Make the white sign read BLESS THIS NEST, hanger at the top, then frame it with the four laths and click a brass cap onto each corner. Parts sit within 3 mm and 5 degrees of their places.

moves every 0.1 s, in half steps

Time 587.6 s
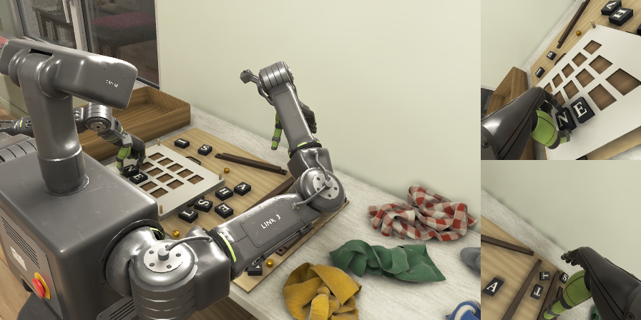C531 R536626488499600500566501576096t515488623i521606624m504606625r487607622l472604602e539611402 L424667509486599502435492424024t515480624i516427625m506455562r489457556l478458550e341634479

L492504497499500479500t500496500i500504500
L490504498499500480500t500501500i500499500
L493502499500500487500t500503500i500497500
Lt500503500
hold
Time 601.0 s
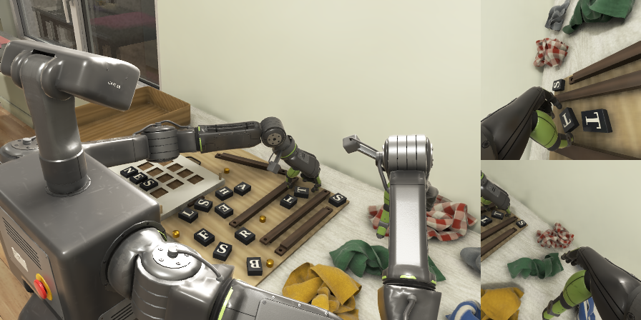C531 R582625408499600500566501576096t515488623i521606624m504606625r487607622l472604602e553618327 L553670497505596529401500517034t515487624i515421625m507457574r491460565l478461559e453628477

L496508500t500493500i500506500m500500499l500500499e503496501
Lt500496500i500504500m499500500l501500500e504498498
Lt500496500
Lt500496500i500504500l500500501
Lt500497500i500503500
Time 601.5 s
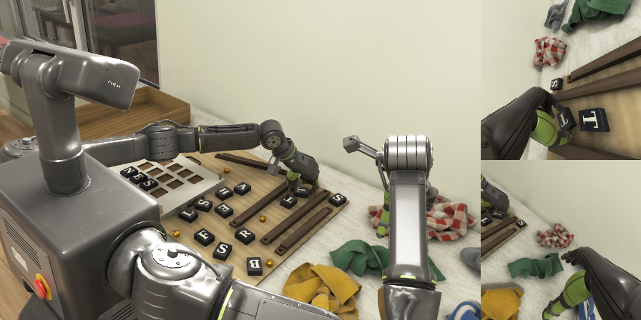C531 R582625408499600500566501576096t515488623i521606624m504606625r487607622l472604602e553618327 L553671497505596529401500517025t515481625i515426625m506457574r491460565l479461559e453628478

L497496499t501492499i501508499m501500498r499500498l500500498
L497488499t501487497i502513497m501500497r500500497
L496474500t501487497i502513497e502480504
L493456499500502500500t500485497i501515497m500500497r500500497l501500497e502466508
L487446500500506500500t501485497m500500497r500500497
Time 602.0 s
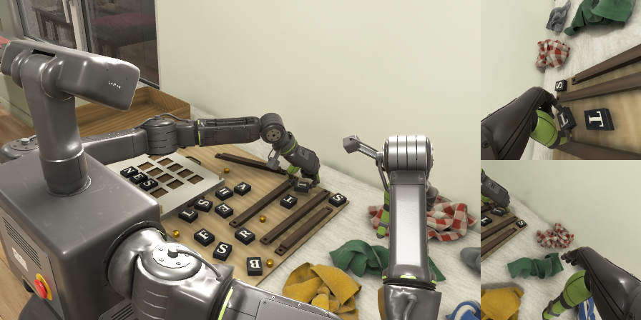C531 R582625408499600500566501576096t515488623i521606624m504606625r487607622l472604602e553618327 L553665497505596529402500518023t515480624i515427625m507457570r490460562l479461556e452624479

L463458496498520501500m500500497
L440476495497532504500m500500497r500500497l500500498
L429488496497538504500
L429496494497540504500m500500497r500499497l500500498
L430500493497538504500
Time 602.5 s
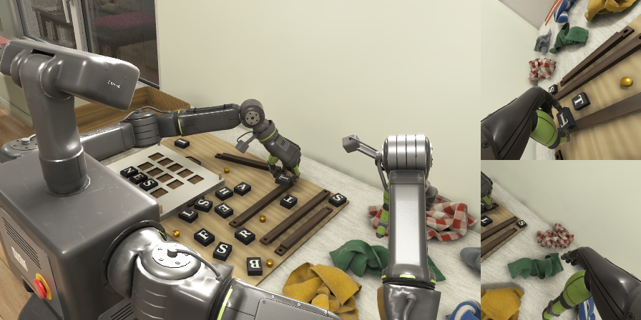C531 R582625408499600500566501576096t515488623i521606624m504606625r487607622l472604602e553618327 L537660495512596525412498547023t515480624i515427625m507457566r491460558l479460553e439625490

L431498491497538504500m500500497l500499498
L429498492497540504500
L430498493498540505500m500499498r499499499
L430500493498540505500
L430500493498538505500m500498499r499499499l500499499e461502516
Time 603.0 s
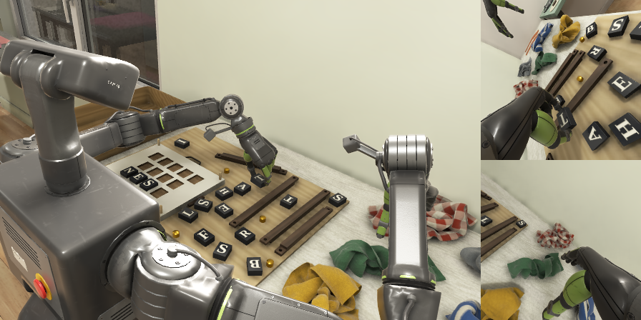C531 R582625408499600500566501576096t515488623i521606624m504606625r487607622l472604602e553618327 L519660493517597519434496575023t515480624i515427625m507456563r490458557l478459552e427629496

L431500495500538504500
L431498495499540503500
L430498493499540503500
L430500493500538504500
L433500494501538506500
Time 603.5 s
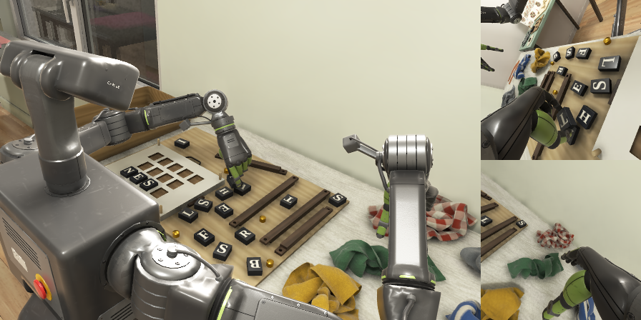C531 R582625408499600500566501576096t515488623i521606624m504606625r487607622l472604602e553618327 L501660491520597514466494594024t515480624i515427625m507455563r490458556l478459551e416630499

L433498494500538504500
L433498494500538504500
L431498495500538504500
L430498493502538504500
L432500493502538504500
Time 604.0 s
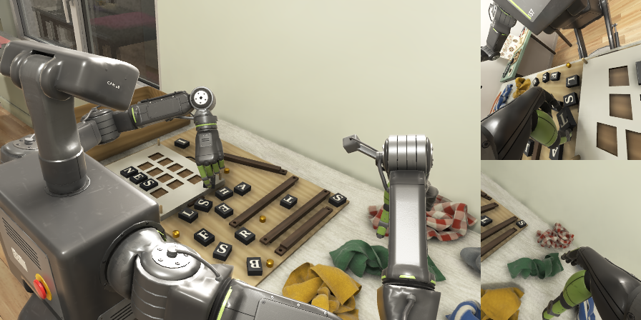C531 R582625408499600500566501576096t515488623i521606624m504606625r487607622l472604602e553618327 L483660489521598508501492600024t515480624i515427625m507455563r490458556l478459551e408631501

L433500494502538504500e471494505
L433498494502538504500e469488506
L433498494502538504500e468480507
L433498494502538504500e461468507
L433498494504538503500e459460506
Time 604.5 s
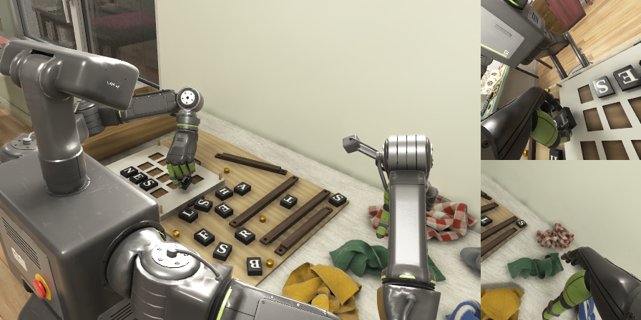C531 R582625408499600500566501576096t515488623i521606624m504606625r487607622l472604602e553618327 L465661488520598503537490592024t515480624i515427625m507455563r490458556l478459551e398626503

L433498494504538503500e460464504
L432498493502538504500e461474501
Re502506508 L435500494501538502500e462476500
L449508496503528501500e471484499
L467516496501518502500t500486497r500499500e479490499
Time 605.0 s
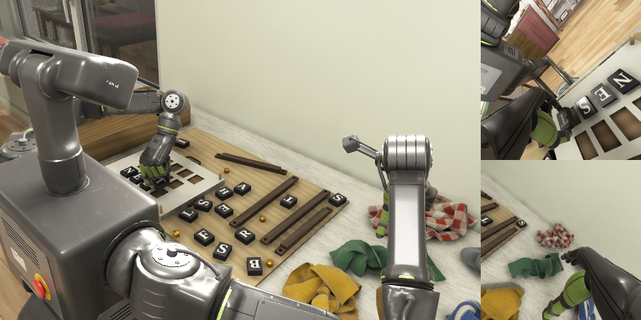C531 R582625408499600500566501576096t515488623i521606624m504606625r487607622l472604602e553619327 L449662486519598500564488576024t515480624i515427625m507455563r490458556l478459551e387619503

R499496498 L484518499e491490500
L494514501e500492500
L497506499500500500500
L499500498
hold
hold
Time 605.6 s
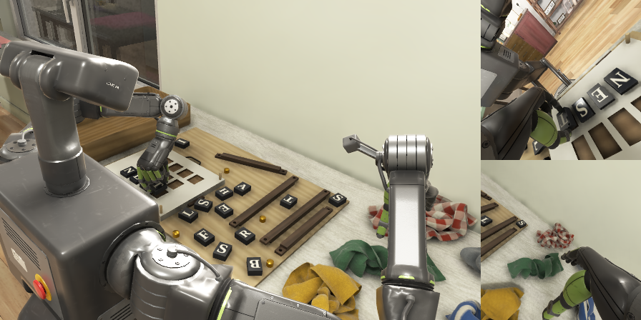C531 R582625408499600500566501576096t515488623i521606624m504606625r487607622l472604602e553619327 L448665486519598499566488575024t514480624i515427625m507455563r490457556l478459551e386617503

hold
hold
hold
L500500500
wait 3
L500504500
L500508500
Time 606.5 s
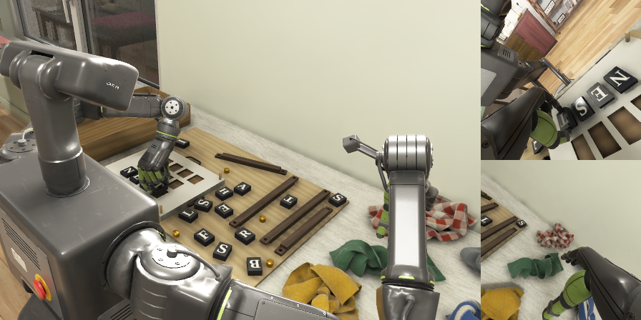C531 R582625408499600500566501576096t515488623i521606624m504606625r487607622l472604602e553619327 L449666486519598499566488575024t514480624i515427625m507455563r490457556l478459551e386618503

L499508494499500498500
L498506487
L499504494489500496500
L497504504478500495500t501489498i502511498
L495506509476500496500t500496500i500503500
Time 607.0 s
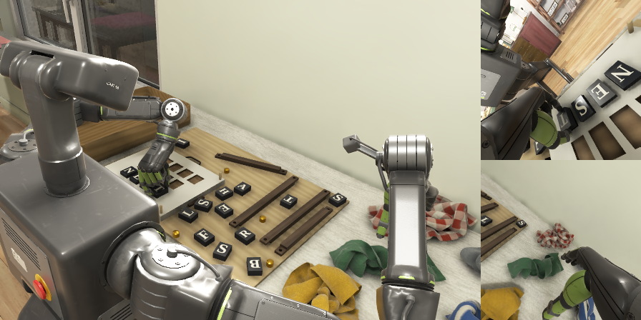C531 R582625408499600500566501576096t515488623i521606624m504606625r487607622l472604602e553619327 L449668485521597488565495575024t514481624i515428625m507455563r490457556l478459551e385620503

L495506509479500497500t500501500i500498500
L497502504488500497500t500503500i500496500
L498500501t500503500
Li500498500
Lm500501504r500502502l500501501
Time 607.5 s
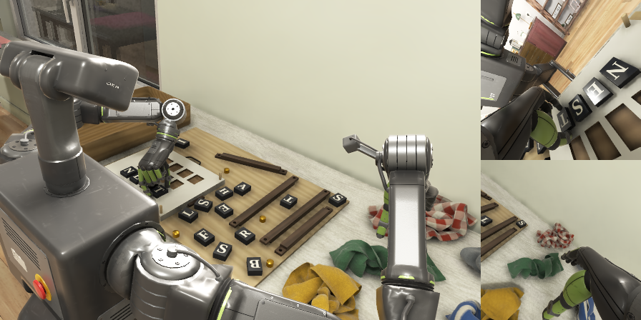C531 R582625408499600500566501576096t515488623i521606624m504606625r487607622l472604602e553619327 L449668486523595481565499576030t514484624i515424625m507455563r490457556l478459551e385622503

L499496498i500499500m500501506r500503504l501502505
L499488498t501500500r500502506l500501504
L503478496i500499500m500500506l500501503
L524468491504492505500m500500505l500500502
L550462485509484509500t500498500i500501500m500501505r500500504l501501505
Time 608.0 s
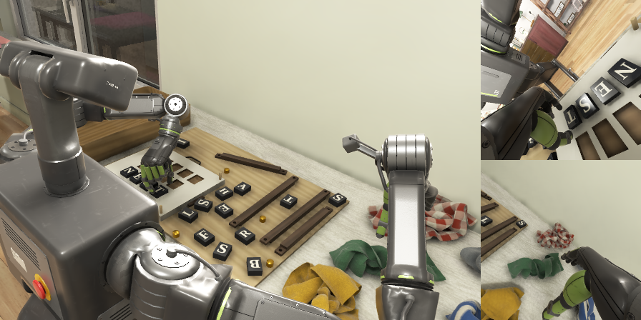C531 R582625408499600500566501576096t515488623i521606624m504606625r487607622l472604602e553619327 L453663484521596484562499578030t515484624i515423625m507456572r490460562l478460556e387620503

L576472477511476515500t500494500i500506500m500501502r500500503l501500503e580480504
L590486470513472518500t500499500i500501500m500500502r500500503l501500503e598478500
L596494469514470520500e605480492
L592500469512470521500
L576508474510476515500
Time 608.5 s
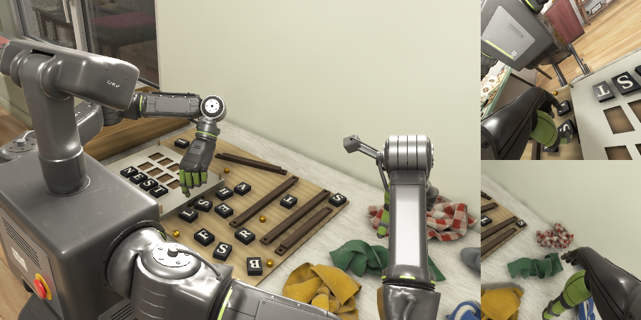C531 R582625408499600500566501576096t515488623i521606624m504606625r487607622l472604602e553619327 L477661477505600498540500592028t515483624i515424625m507456575r490460566l479461560e412615502

L556518482507482510500
L527518492504490505500
L505514497
L496508502
hold
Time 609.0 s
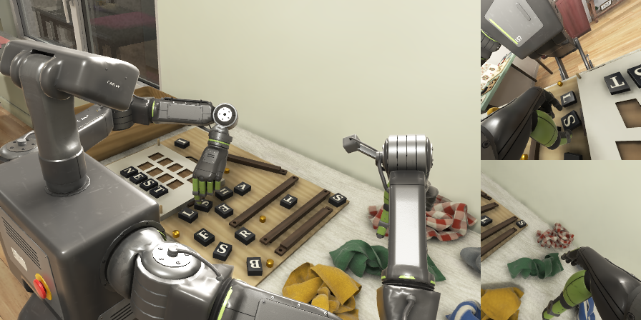C531 R582625408499600500566501576096t515488623i521606624m504606625r487607622l472604602e553619327 L482665476501600501535499594028t515483624i515424625m507456575r490460566l479461560e421617499

hold
L497498499
L497500499
L497506499
L496514500498500501500
L496522500
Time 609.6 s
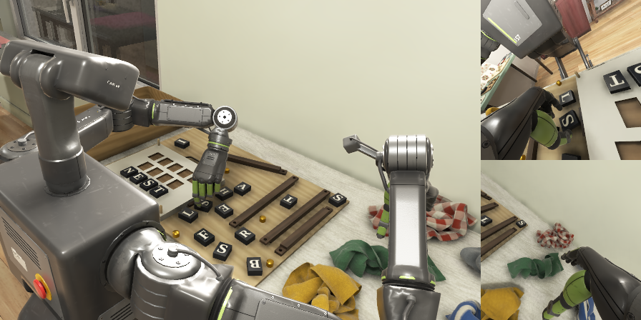C531 R582625408499600500566501576096t515488623i521606624m504606625r487607622l472604602e553619327 L482668476501600500535500594028t515483624i515424625m507456575r490460566l479461560e421618499

L497526499t500494500i500506500
L497520499t500499500i500502500
L497510499t501494499i501506499m500501498r500500499l500500499
Lt500496500i500505500m500501500r500500501l500501500e500494500
Li500504500r500500501l500501500
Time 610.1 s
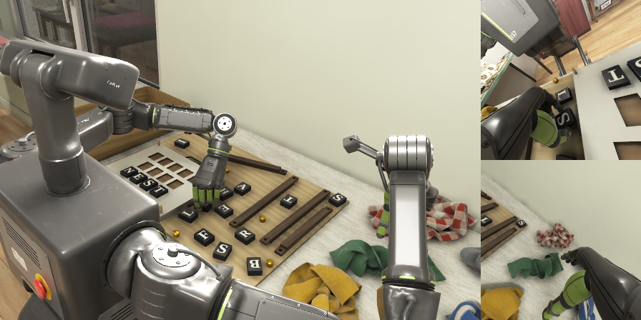C531 R582625408499600500566501576096t515488623i521606624m504606625r487607622l472604602e553619327 L482672476501600500535499594019t515477624i515430625m507457574r490460566l479461559e421620499

Lt500498501i500503501l500500501
Lt500499500i500501500l500499500
Lt501493498i501507498m500499498r500500498l500499498
L498488501t501488497i501512497m500500497r500500497l501500497
L498476501t501487497i502513497m500500497l501500497
L497458499t501486497i502513497m500500497r500500497l501499497
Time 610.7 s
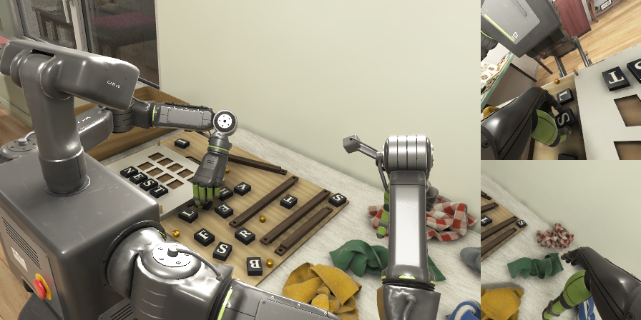C531 R582625408499600500566501576096t515488623i521606624m504606625r487607622l472604602e553619327 L482669476501600500535500594016t515475624i515432625m507457572r490460564l479461557e421619499

L496448500499498498500i502513497m500500497r500500497
L488456508501486497500m500500497r500500497l500500498
L480476514503474496500m500500497r500500497l500500498
L475490521503468496500e447492514
L473496522503464496500m500500497r500499497l500499498e443492512
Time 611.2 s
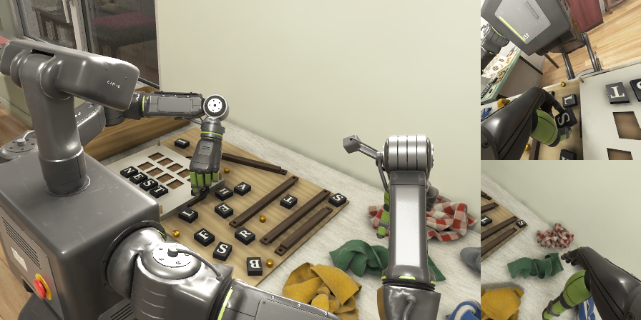C531 R582625408499600500566501576096t515488623i521606624m504606625r487607622l472604602e553618327 L479661479503600502519498598016t515475624i516432625m507457567r490460560l479460554e413615502

L473498522505462496500
L473500522505462496500m500500497r500499498l500499498
L473498522505462496500
L471498523505462497500m500499498r500499498
L471498523505462497500
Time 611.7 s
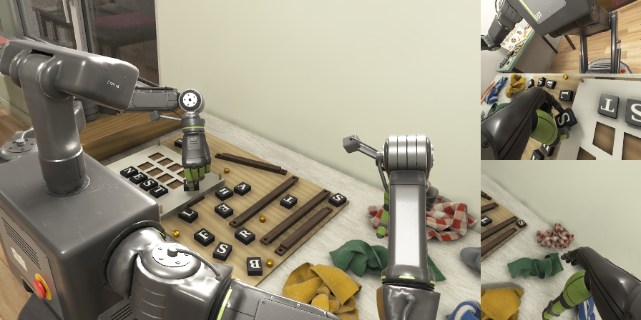C531 R582625408499600500566501576096t515488623i521606624m504606625r487607622l472604602e553619327 L472661485505600508482493598016t515475624i516432625m507456564r490459557l478459552e396615504

L473498522505462497500
L473498522505464497500m500499499r499498499l500499499e449490496
L475498521505464497500
L475498521506462499500
L473500522506462499500
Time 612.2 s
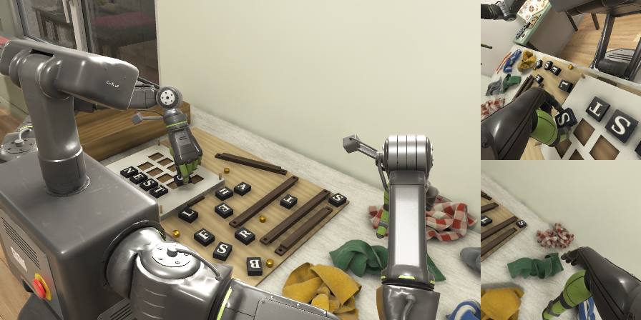C531 R582625408499600500566501576096t515488623i521606624m504606625r487607622l472604602e553619327 L465661492502599514449489585017t515475624i516432625m507455562r490457556l478458551e381613502

L473500522506462499500
L475500521506464499500
L479508517504470500500
L484516512504478500500
L492518506503488501500
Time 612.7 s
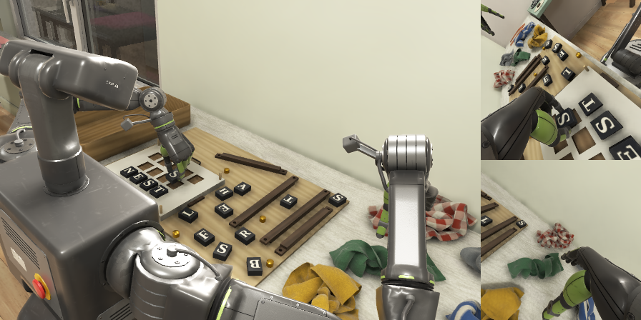C531 R582625408499600500566501576096t515488623i521606624m504606625r487607622l472604602e553619327 L459663497497598519426485565017t515475624i516432625m507455562r489457556l478458551e371613500

L496514502
hold
L497500499
hold
hold
L501500497499500498500
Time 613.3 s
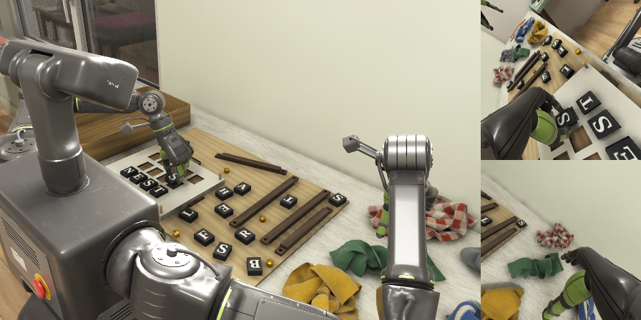C531 R582625408499600500566501576096t515488623i521606624m504606625r487607622l472604602e553619327 L459665497497598519425485564017t515475624i516432625m507455562r489457556l478458551e370614500

L504502498498498496500
L504506498
L499506498499500498500
L498506492
L498502486497500499500
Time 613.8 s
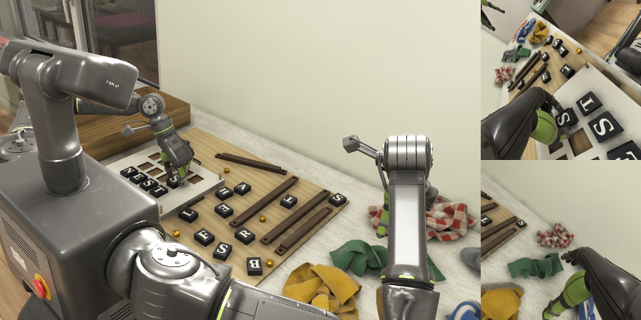C531 R582625408499600500566501576096t515488623i521606624m504606625r487607622l472604602e553619327 L460667497498598518424487564017t515475624i516432625m507455562r489457556l478458551e370615500

L498502492488500497500
L496502502478500495500t502490498i501510498
L496506506476500496500t501496499i500503499
L497506508479500497500t500501500i500498500e505504502
L498502505488500497500t500503500i500496500
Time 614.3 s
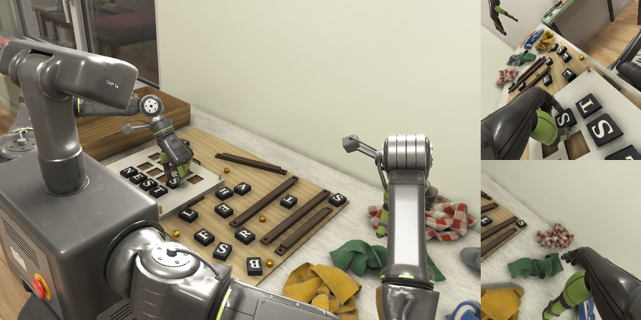C531 R582625408499600500566501576096t515488623i521606624m504606625r487607622l472604602e553619327 L459668497501600501424500565018t515476624i516431625m507455562r489457556l478458551e370617499

hold
L499498498
Li500499500m500501504r500501502l500501501
Li500499500m500501506r500502506l501503503
L497488499r500501504l501502506
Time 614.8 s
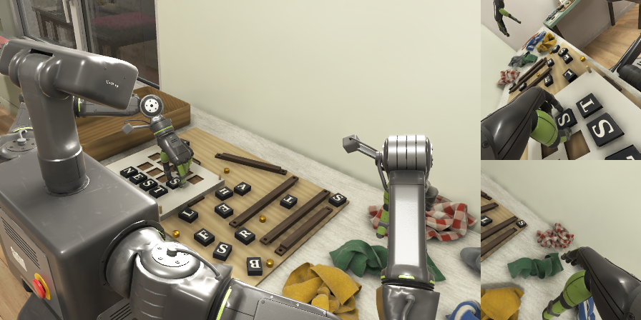C531 R582625408499600500566501575096t515488623i521606624m504606625r487607622l472604602e553619327 L460668497502600500424502565022t515479624i516428625m507456566r490458558l478459552e370617499

L499476498m500500506r501503504l501501504
L510464497t500501500m500500506r501502504l500500502
L527460496t500504500i499496500l500500502
L560472491r500500502
L593488486500498500500m500500501r500500502
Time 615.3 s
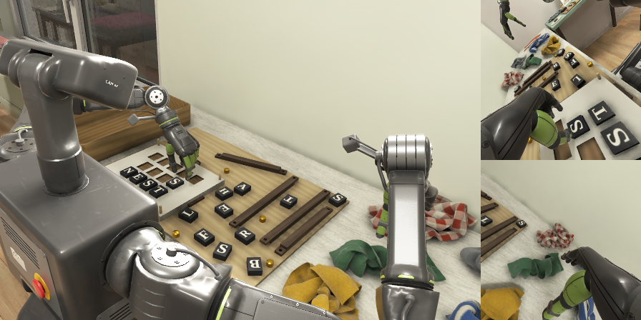C531 R581625408499600500566500576096t515488623i521606624m504606625r487607622l472604602e553619327 L466661496502600500424502565026t515482624i515425625m507456573r491461564l478460557e376615501

L607498482501496502500l500500502e601494516
L609500481e606492509
L607500482502498499500r499499501l501501502e607494502
L607498482e606498494
L608498484502498499500e606500485
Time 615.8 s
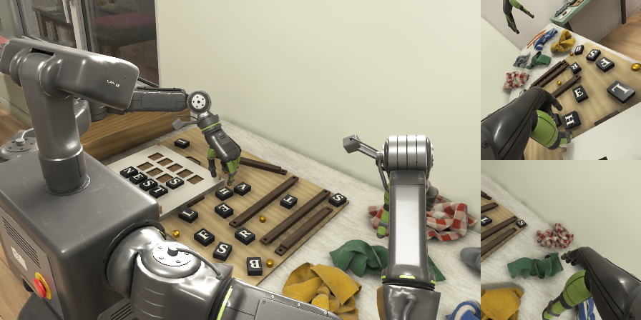C531 R582625408499600500566501576096t515488623i521606624m504606625r487607622l472604602e553618327 L497660491501600500423501563028t515483624i515424625m507456574r490460566l479461560e405614503

L608500484500496500500e610498476
L607498482
L606496485502498499500
L606498485
L604502486501498497500
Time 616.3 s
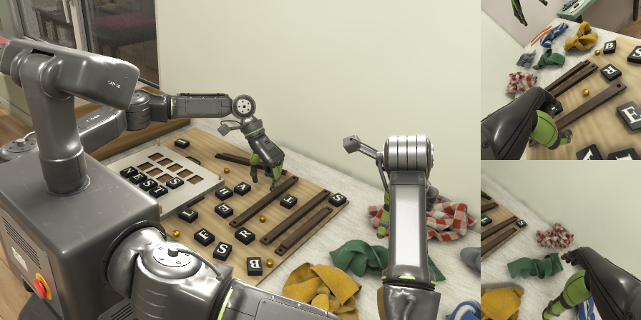C531 R582625408499600500566501576096t515488623i521606624m504606625r487607622l472604602e553619327 L527661487500600499421500562028t515483624i515424625m507456574r490460566l479461560e436614492

L589508486501498497500
L568516490502498499500
L539516494
L513514498
hold
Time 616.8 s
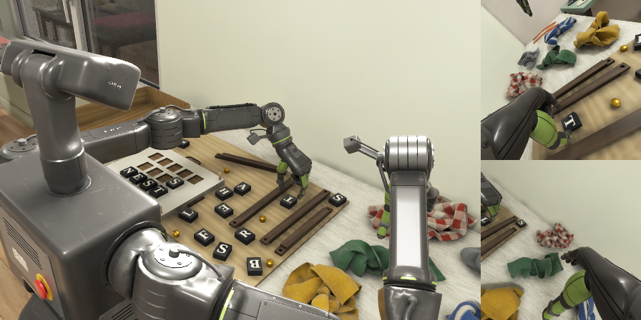C531 R582625408499600500566501576096t515488623i521606624m504606625r487607622l472604602e553619327 L543665484500600500420500561028t515483624i515424625m507456574r490460566l479461560e456617476

hold
hold
L496498497
hold
hold
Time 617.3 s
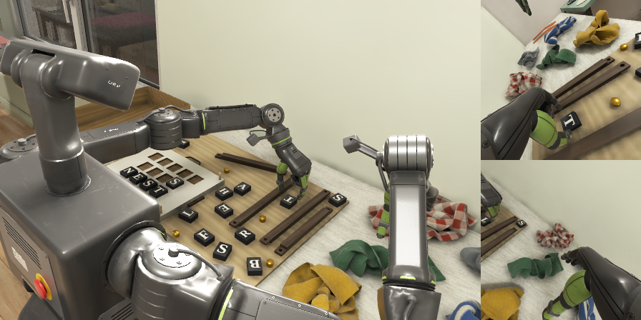C531 R582625408499600500566501576096t515488623i521606624m504606625r487607622l472604602e553619327 L543665484500600500420500561028t515483624i515424625m507456574r490460566l479461560e456617476

hold
hold
L496498500
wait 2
L496506500
L496514500
L496522500
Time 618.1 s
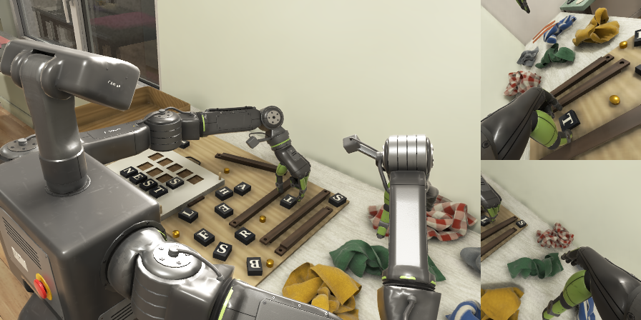C531 R582625408499600500566501576096t515488623i521606624m504606625r487607622l472604602e553619327 L543668485500600500420500561028t515483624i515424625m507456574r490460566l479461560e455618476

L496524500t500494500i500506500
L495518498t500498500i500502500
L495508498t500493499i501507499m500500499r500500499l500500499
L496502500t500496500i500505500m499500501r501500500l500500499
Ll500499500
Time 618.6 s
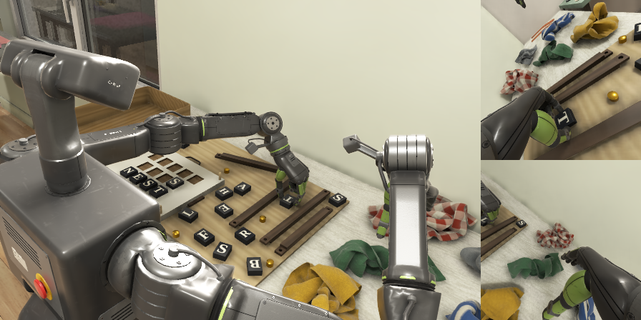C531 R582625408499600500566501576096t515488623i521606624m504606625r487607622l472604602e553619327 L542671485500600500420500561018t515477624i515430625m506456574r490460566l479461559e455620476

Lt500498501i500500501r500500501l500500501
Lt500497499i500503499m500500499r499500500l501500500
L497496499t500492498i501509498m500500497r499500498l500500498
L497486499t501488497i502514496r500500497l501500497
L497478499m500500497r500500497
L496482500t501487497i502514496m500500497r500500497l501500497
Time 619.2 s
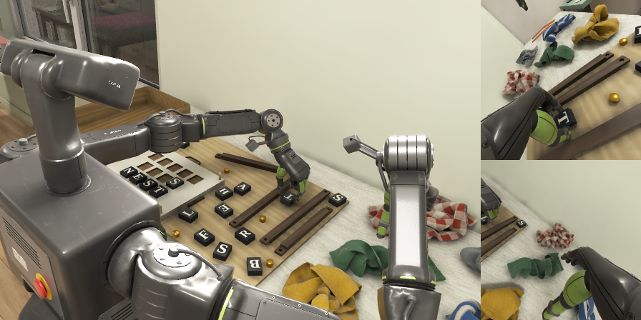C531 R582625408499600500566501576096t515488623i521606624m504606625r487607622l472604602e553619327 L543669485500600500420500561016t515475624i516432625m506456571r490460563l479461557e455619476

Lt501486497i501513497m500500497r500500497
Lm500500497r500500497l500500498
Lm500500497r500500497l500500498
L496494497
L496472497m500500497r500499497l500499498
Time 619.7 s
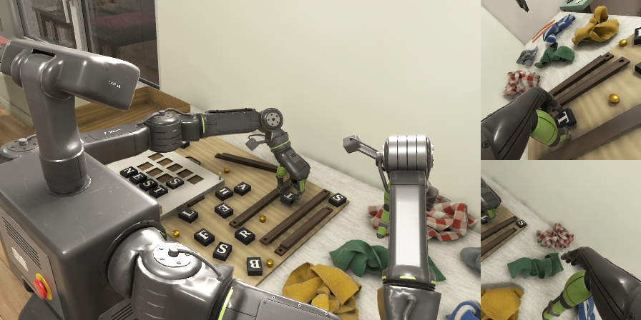C531 R582625408499600500566501576096t515488623i521606624m504606625r487607622l472604602e553619327 L543668485500600500420500561016t515475624i515432625m506456566r490461559l479460554e455619476

L496450500502498499500e494470510
L487448504502490499500m500500497l500499498e474464528
L473460508500482500500
L460476513502472499500m500499498r500499499l500499499
L451490514502464499500
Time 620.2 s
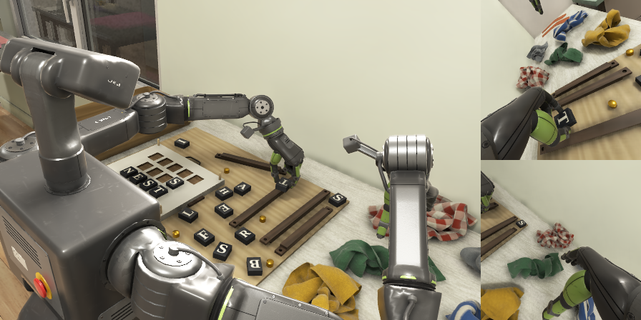C531 R582625408499600500566501576096t515488623i521606624m504606625r487607622l472604602e553618327 L537658487500600502411499546016t515475624i515432625m506456563r490459557l478459551e445611486

L449498513500462500500
L450498511501462502500r499498499
L450498511501462502500e443460525
L451498513501462502500e447460519
L450498515501462502500e453462514
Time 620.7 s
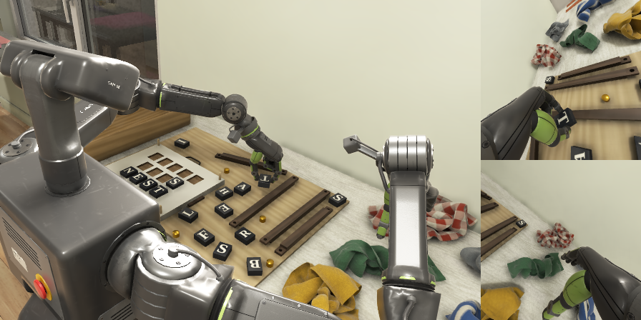C531 R582625408499600500566501576096t515488623i521606624m504606625r487607622l472604602e553619327 L523658491498600503401498512016t515475624i515432625m506455562r490457556l478458551e427603496

L450496515501460502500
L450498515501460502500
L450498515501462502500
L451498514501462502500
L451498514501460502500
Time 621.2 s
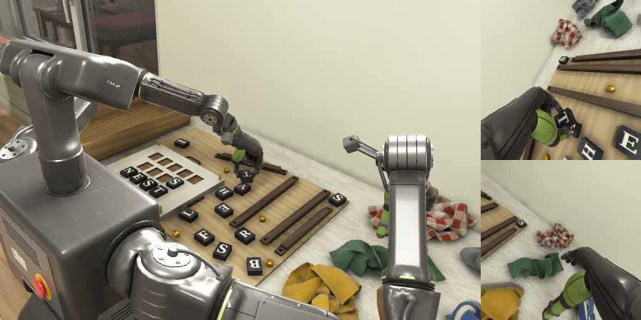C531 R582625408499600500566501576096t515488623i521606624m504606625r487607622l472604602e553619327 L510658495496600503403497476016t515475624i515432625m506455562r490457556l478458551e415593498

L450498515501460502500
L450498515502462504500e477478498
L450496515500462504500e479478497
L451496514499460503500e479482497
L451498517501460502500e479486499
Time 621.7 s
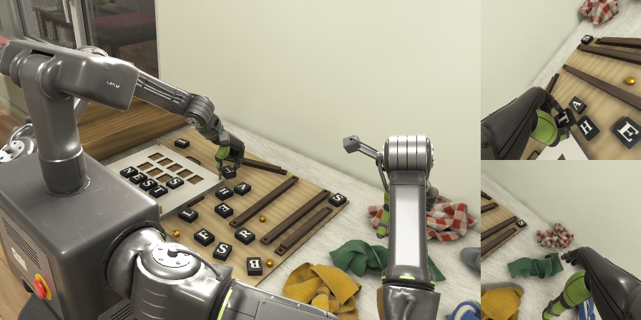C531 R582625408499600500566501576096t515488623i521606624m504606625r487607622l472604602e553619327 L497658499493600501419495442016t515475624i515432625m506455562r490457556l478458551e408588498

L451498517501462502500e481488498
L450498515499462503500
L450498515499462503500
L451498514499462503500
L450498515499462503500
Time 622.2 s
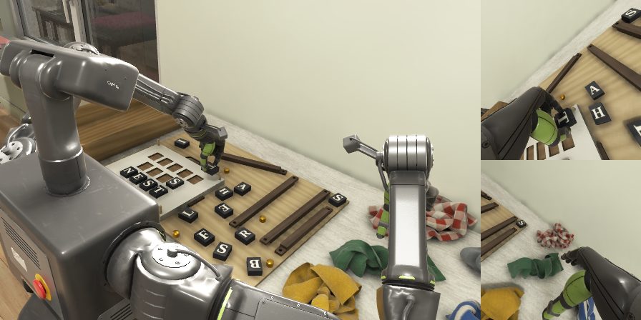C531 R582625408499600500566501576096t515488623i521606624m504606625r487607622l472604602e553619327 L484658503492600497445493417016t515475624i515432625m506455562r490457556l478458551e402585497

L450498515499462503500
L451498517499462503500e488490497
L450498515499462503500
L451498514499462503500
L450500515499462503500
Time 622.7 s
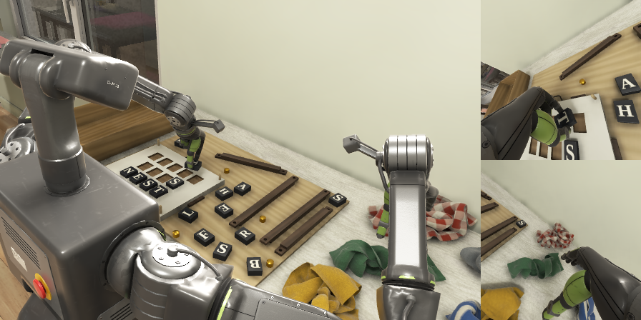C531 R582625408499600500566501576096t515488623i521606624m504606625r487607622l472604602e553619327 L471658507492599493478491403016t515475624i515432625m506455562r490457556l478458551e397584497

L449498518499462503500
L450498515497462504500
L451498514496462502500e478516506
L450498515498462501500e477520507
L448498516499462503500
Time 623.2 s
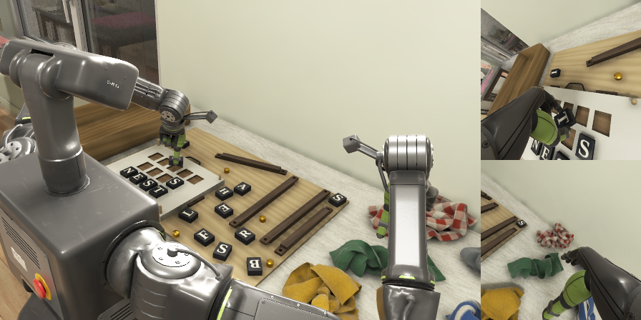C531 R582625408499600500566501576096t515488623i521606624m504606625r487607622l472604602e553619327 L457658512494599488515489402016t515475624i515432625m506455562r490457556l478458551e391587498

L450498515498462501500
L451500514498462501500
L450500515498462501500
L450498515498462501500
L450498515498462501500
